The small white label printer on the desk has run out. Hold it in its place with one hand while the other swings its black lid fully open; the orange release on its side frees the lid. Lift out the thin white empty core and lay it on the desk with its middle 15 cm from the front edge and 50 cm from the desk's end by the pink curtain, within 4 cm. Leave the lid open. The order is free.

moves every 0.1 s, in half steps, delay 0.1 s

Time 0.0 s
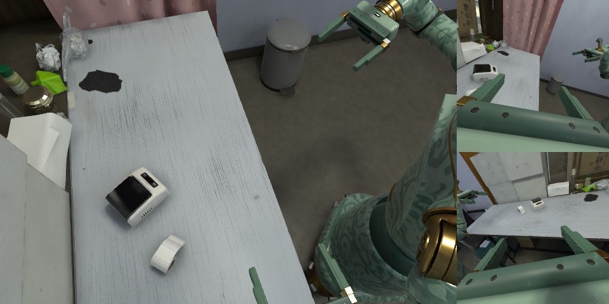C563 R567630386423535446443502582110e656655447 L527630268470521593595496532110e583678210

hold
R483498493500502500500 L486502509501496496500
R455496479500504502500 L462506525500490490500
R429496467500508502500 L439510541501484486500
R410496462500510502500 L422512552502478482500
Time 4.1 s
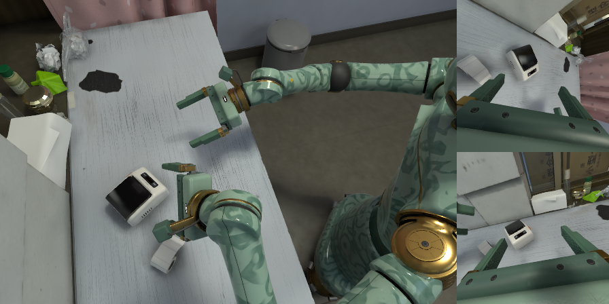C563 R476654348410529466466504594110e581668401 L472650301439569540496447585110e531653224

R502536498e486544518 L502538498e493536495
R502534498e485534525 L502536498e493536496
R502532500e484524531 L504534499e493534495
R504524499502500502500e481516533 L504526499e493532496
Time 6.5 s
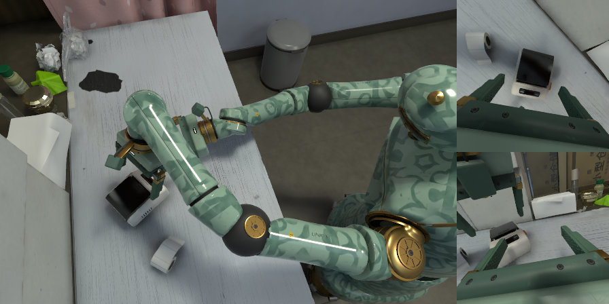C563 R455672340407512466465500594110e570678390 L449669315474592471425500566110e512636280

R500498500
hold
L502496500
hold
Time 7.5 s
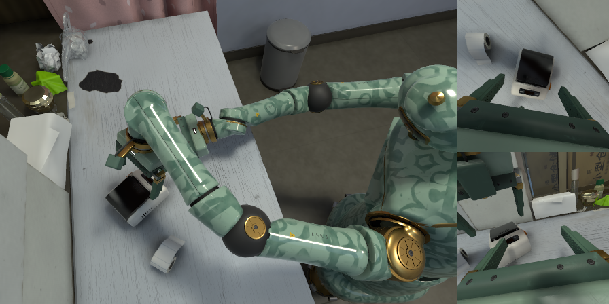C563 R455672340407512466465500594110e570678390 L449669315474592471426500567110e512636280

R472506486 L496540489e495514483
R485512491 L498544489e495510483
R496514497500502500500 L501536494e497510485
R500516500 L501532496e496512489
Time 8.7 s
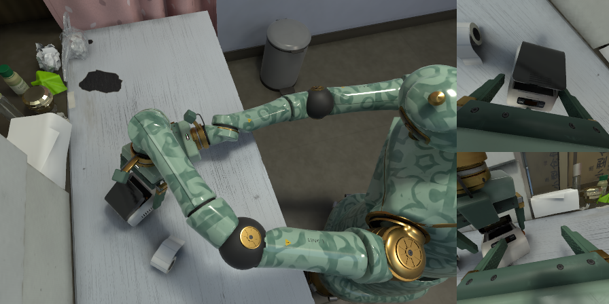C563 R450676337407512466466500594110e568675382 L448680314474592471426499567110e511639275

L520442512503508515460
L516462503507516526460
L511474498509522535460
L511478498511522537460
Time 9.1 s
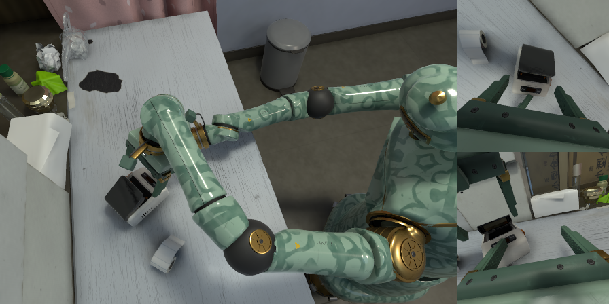C563 R450676338407512466466500594110e568675382 L452669316461589476431489572077e513632270

L510482500511522537460
L508490500511522537461
L504500501511522537500
L499510504511522539500
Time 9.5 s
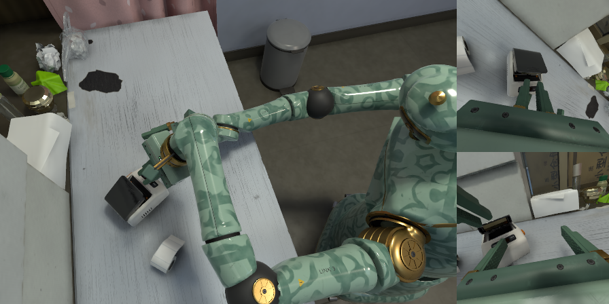C563 R450676338407512466466500594110e568675382 L454666316435576492451466580000e514637253

L497516505509522536500
L499514506509520535500e516522452
L501510504507516526500e517496467
L502504502
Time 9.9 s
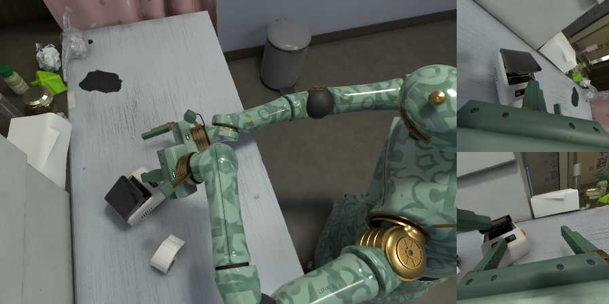C563 R450676337407512466466500594110e568675382 L453669317417555509476449583000e517644242

hold
hold
hold
hold
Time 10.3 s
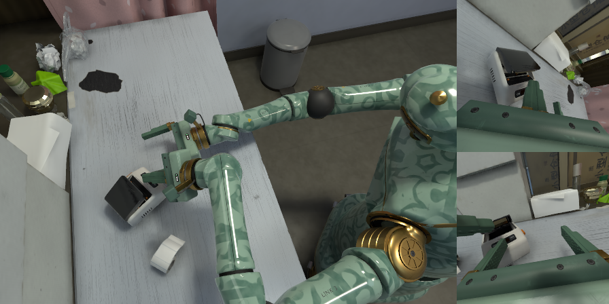C563 R450676337407512466466500594110e568674382 L453670318415551513481447583000e518643240

hold
L502496498
hold
hold
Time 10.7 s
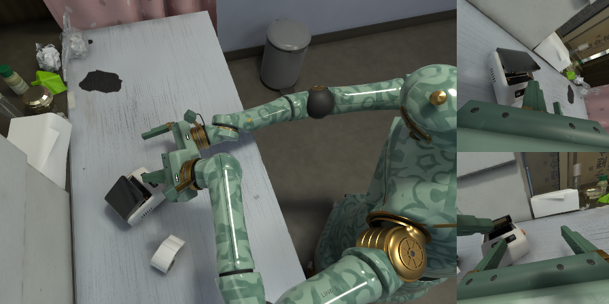C563 R450676337407512466466500594110e568674382 L453669317415551513481447583000e518643240

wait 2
R500498498
R498498498
R498500498
R500502500
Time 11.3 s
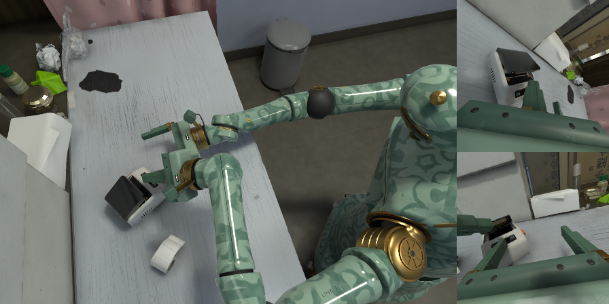C563 R449676337407512466466500594110e568674381 L453669317415551513481447583000e518643240

R502504500
hold
R500498500
hold
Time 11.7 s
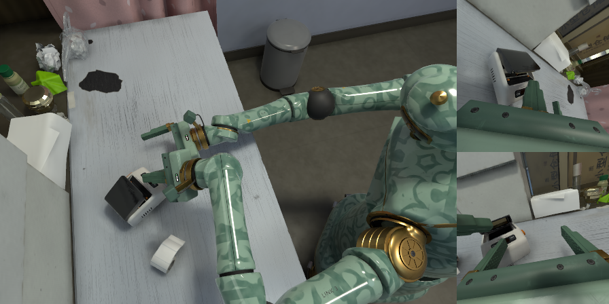C563 R449676337407512466466501594110e568674381 L453669317415551513481447583000e518643240

hold
hold
hold
hold
R502500500 L493510495
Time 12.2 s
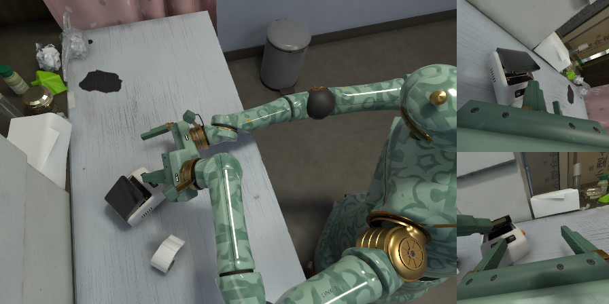C563 R449676337407512466466500594110e568673381 L453669317415551513481447583000e518643240

L484522489e504500493
L482524486
L486518489
L486516487
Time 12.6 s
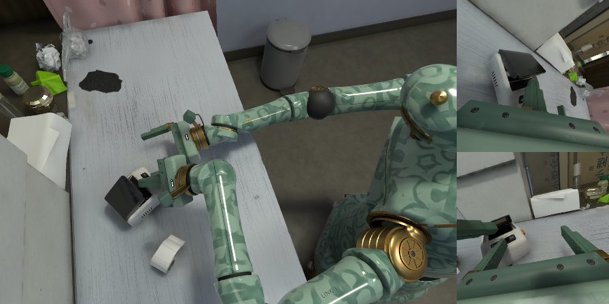C563 R449676337407512466466500594110e568673381 L450674315415551513481447583000e518644239

L486510487
L487492485
R500500500 L487478483
L482468476
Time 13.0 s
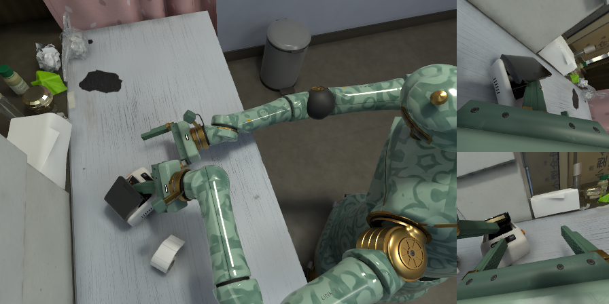C563 R449676337407512466466500594110e568674381 L447674312415551513481447583000e519645238

L477464471
L472472468
L471480464
L469490461e509500485
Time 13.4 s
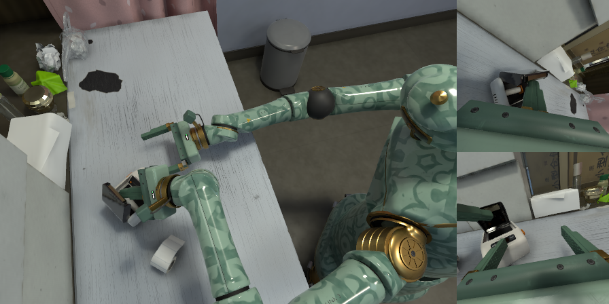C563 R449676337407512466466500594110e568673381 L441668306415551513481447583000e521645235

L469498461e509502485
L475506471e504506493
L484508480e504506493
L492504490
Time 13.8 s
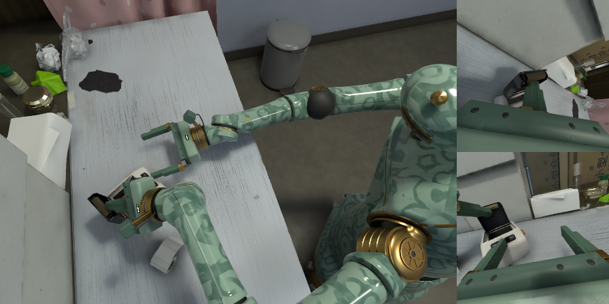C563 R449676337407512466466501594110e568673381 L435669299415551513481447583000e522645232

L500498498498502500500
L522492511491510494500
R502498500 L540486522484520489500
R509482504 L538490526475532481500
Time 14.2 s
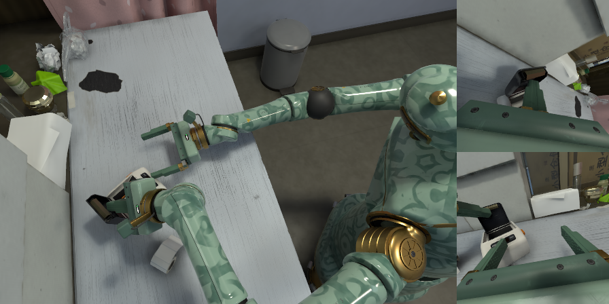C563 R449676337407512466466501594110e568674381 L438668300417554515484452586000e523645232

R520464512502498498500 L527496526466540475500
R536456526506492491500 L516500522463544472500
R552458537507488485500 L509504518463546472500
R564464546507486485500 L505504515465546473500
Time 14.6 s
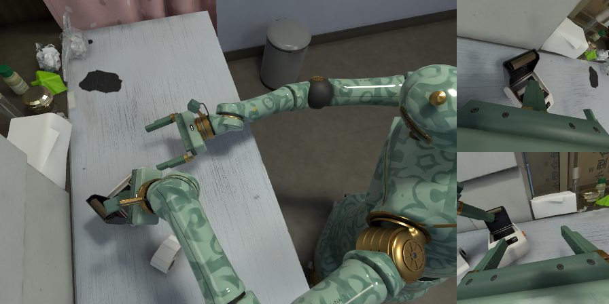C563 R455669341408517464463499593110e569673390 L442668305435573522505476597000e522640235

R572472549507486485500 L505504513465546473500
R579480553507488487500 L506504511462546474500
R585486554506490489500e542480598 L506504511462544474500
R587490556506490489500 L504514509463544472500
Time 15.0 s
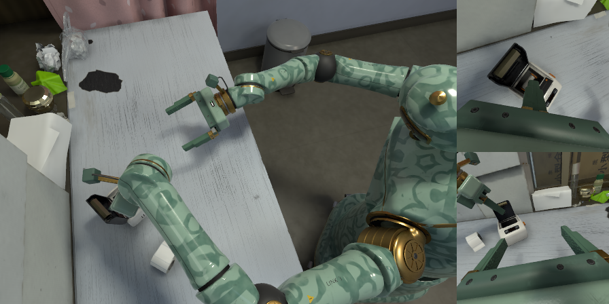C563 R471664352414527457455498589110e574669412 L443669308459589518536498593000e518634246

R585490556506490489500 L501524504464544474500
R585490556504490489500 L498542498470538478500
R587488556504492491500 L495552493477530483500
R587488556504492491500 L495552493485516491500
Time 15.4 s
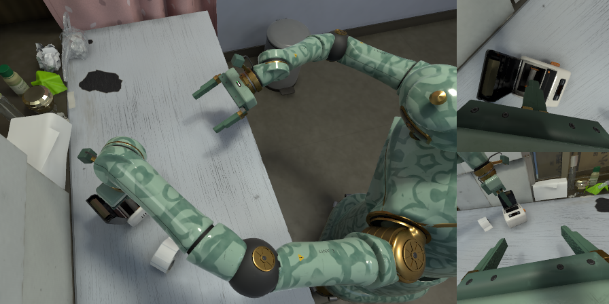C563 R489662365419535453450498586110e586666431 L443677308480598504562509578000e514631264

R587490554506490489500 L497544495494506499500
R587490554506490489500 L499526496
R587488556504490491500
R587488556504490491500
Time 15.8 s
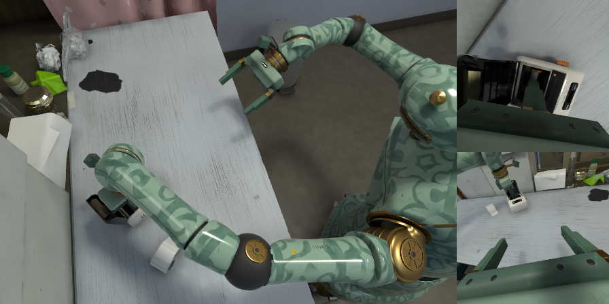C563 R508660377424542451445498583110e600663445 L442685307482598501567511574000e512635267

R585488554504490489500 L500496500500500500500
R573488545504492491500
R556492536504494493500
R533496521
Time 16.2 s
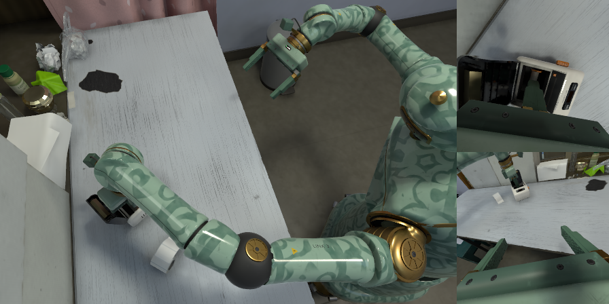C563 R525659388430549448440499580110e616661453 L442684307482598501567511574000e512635267

hold
hold
hold
L502498498500500500517
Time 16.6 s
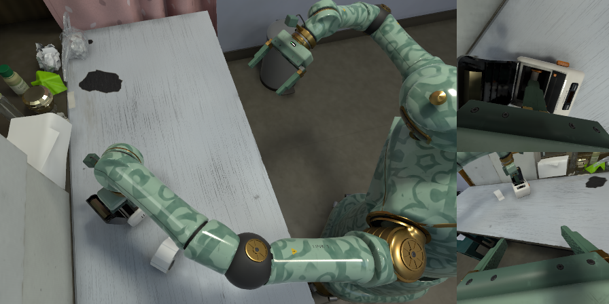C563 R527658389431550448439500579110e620660455 L442684307482598501567511574000e512635267

hold
hold
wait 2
L500502500502500498500
L500508502503498495500
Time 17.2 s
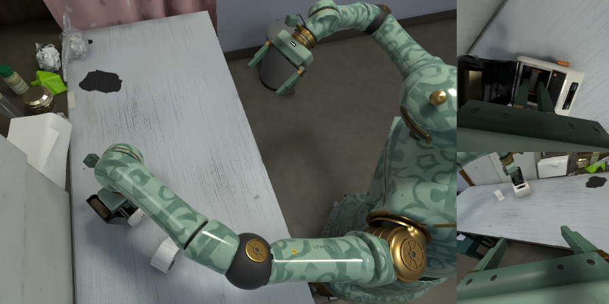C563 R527658389431550448439500579110e620660455 L442684307482598501567511574017e512635267

L500510502503498495500
L500510500
L500510498
L500510498
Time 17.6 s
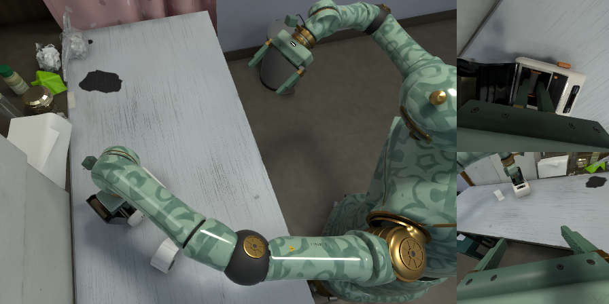C563 R527658389431550448439500579110e620660455 L442687308485599503566508575017e512637268

L500508498
L500508498
L500510498
L500510498
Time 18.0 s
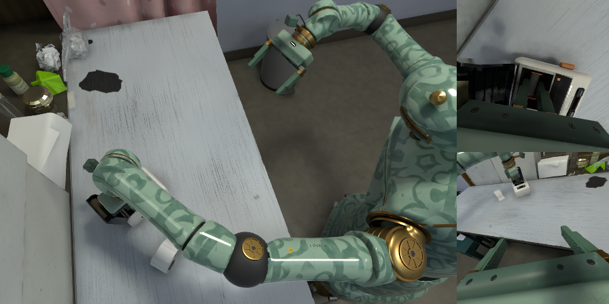C563 R527658389431550448439500579110e620660455 L441689307485599503566508575017e511638268

L502506500
L502502500
hold
L500498498500500500497
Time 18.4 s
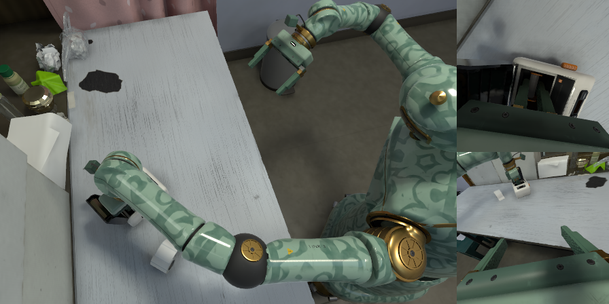C563 R527658389431550448439500579110e620660455 L441691307485599503566508575017e511639267

hold
hold
hold
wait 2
L502482500
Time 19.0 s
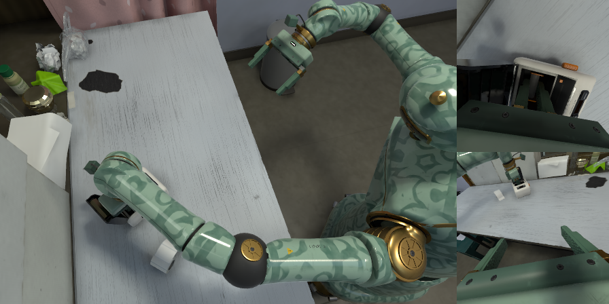C563 R527658389431550448439500579110e620660455 L441691307485599503566508575016e511639267

L504464501
L505452503
L505448503
L505436503
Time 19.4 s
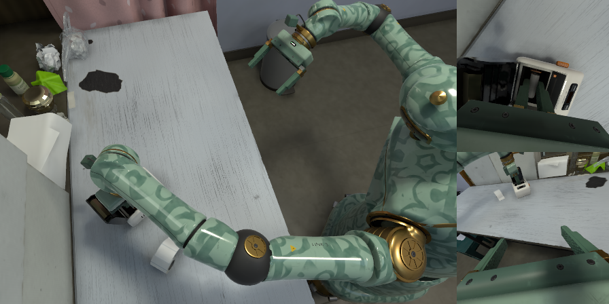C563 R527658389431550448439500579110e620660455 L442683308485599503566508575016e512636268

L510426510500504500500
L525436538500512500500
L540458567500522502500
L548480585498530502500
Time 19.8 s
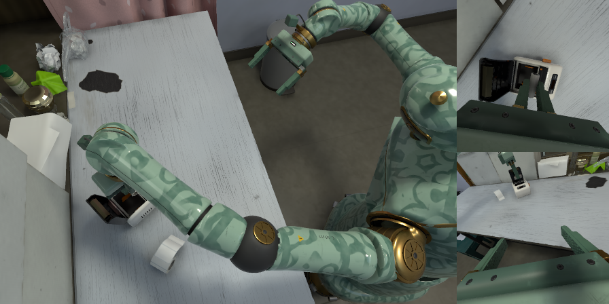C563 R527658389431550448439500579110e620660455 L445670314485599504571508570016e514629273

L553494590498532502500
L557504593500530502500
L555512593502526502500
L555520593500524502500
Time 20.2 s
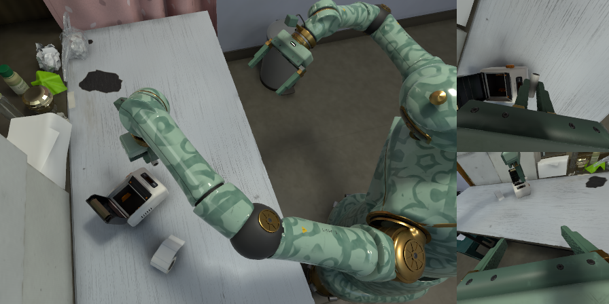C563 R527658389431550448439500579110e620660455 L457670333484599506585510552016e515626277

L555524593500522502500
L555524591502522500500
L553524590502522500500
L553524590500522502500
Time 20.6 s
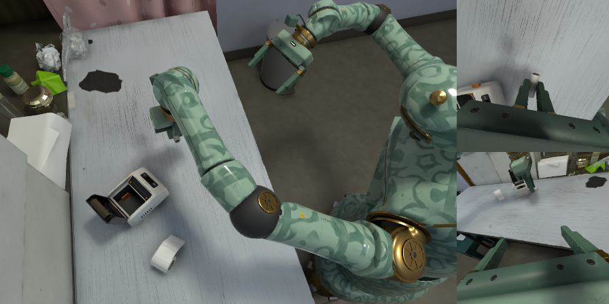C563 R527658389431550448439500579110e620660455 L469675354485598509592511537016e515628286

L553528590500522502500
L549534581502520500500
L542542567502516500500
L525548540500510502500
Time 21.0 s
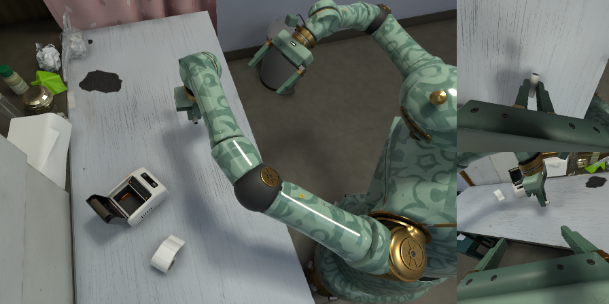C563 R527658389431550448439500579110e620660455 L480682372486598511597512522016e517631299

L509548514
L500532500
hold
hold
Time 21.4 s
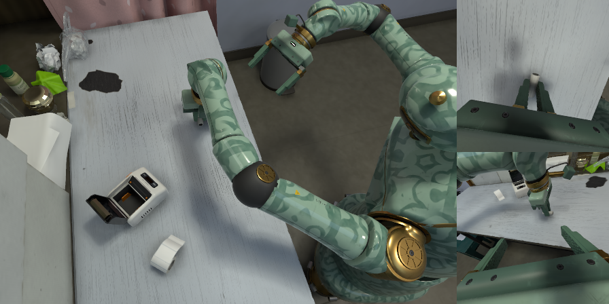C563 R527658389431550448439500579110e620660455 L481691376485598511597513519016e517636302

hold
hold
L502498498
hold
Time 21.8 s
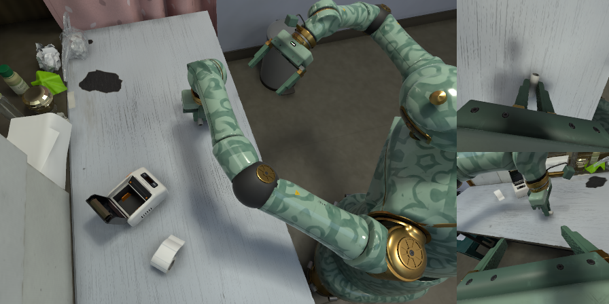C563 R527658389431550448439500579110e620660455 L482691376485598511597512520016e517636302

hold
L500500498
L500506498
L502510500
L502508500
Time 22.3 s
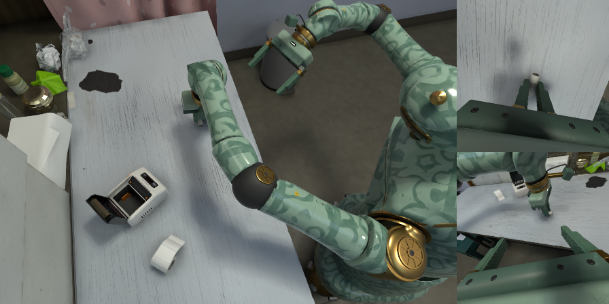C563 R527658389431550448439500579110e620660455 L481692375485598511597512520016e517636302

L502498498
hold
L500496500
hold
hold
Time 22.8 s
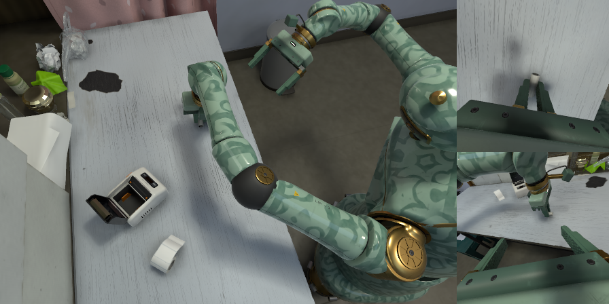C563 R527658389431550448439500579110e620660455 L481692375485598511597513520016e517637302

hold
L500498498500500500508
hold
hold
L502498500
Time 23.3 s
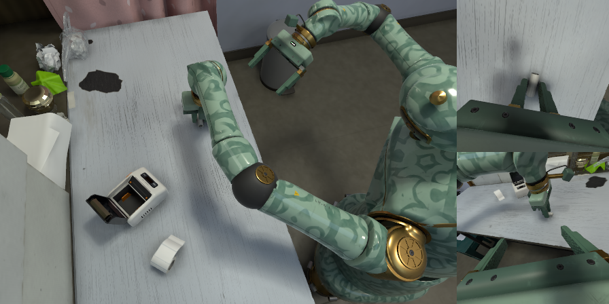C563 R527658389431550448439500579110e620660455 L481692375485598511597512519024e517637302

hold
L502494498
L503486496
L505472497
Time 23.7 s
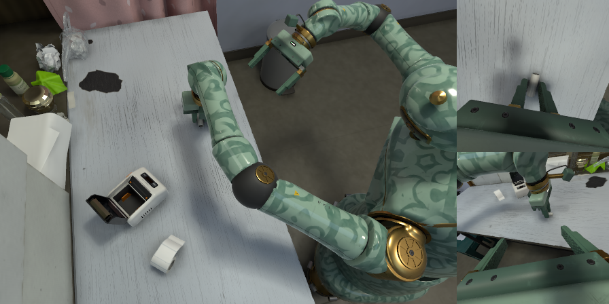C563 R527658389431550448439500579110e620660455 L482692375485598511597512520024e517636302

L509456496500500500540
L512436492500500500540
L515420489500500500540
L515416489500500500540
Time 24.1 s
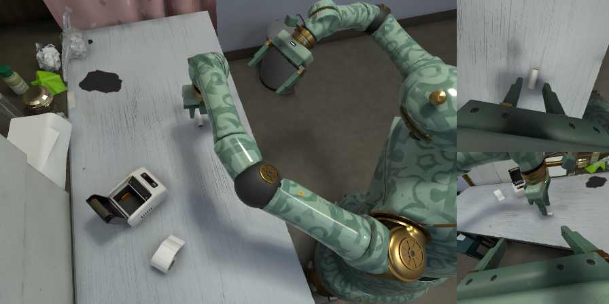C563 R527658389431550447439500579110e620660455 L483683374485598511597513520056e518631301

L514422491500500500540
L511438494500500500515
L507456495
L505476495
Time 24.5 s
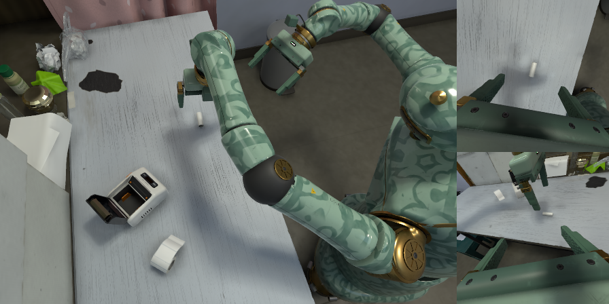C563 R527658389431550447439500579110e620660455 L485666373485598511597513520110e521623300

hold
hold
L500498500
hold
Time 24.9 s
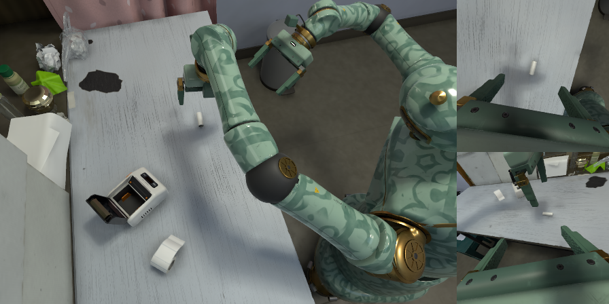C563 R527658389431550448439500579110e620660455 L486664372485598511597513520110e522621300

hold
hold
hold
hold
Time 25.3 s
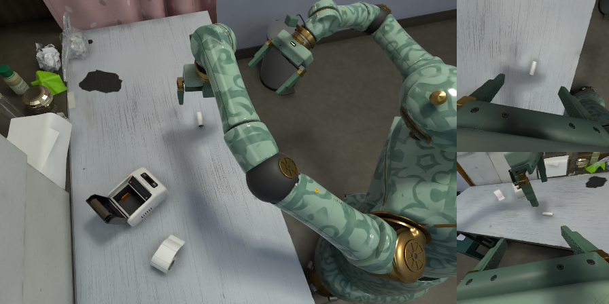C563 R527658389431550448439500579110e620660455 L486663372485598511597513520110e522621300

hold
hold
hold
hold
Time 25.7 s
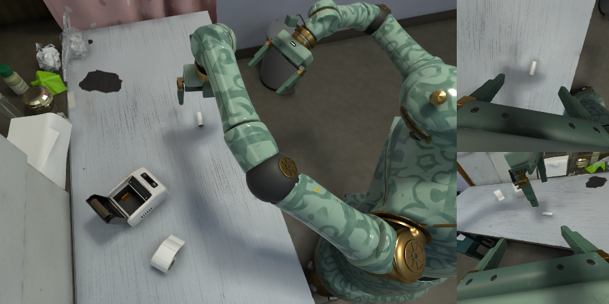C563 R527658389431550448439500579110e620660455 L486664372485598511597513520110e522621300

done
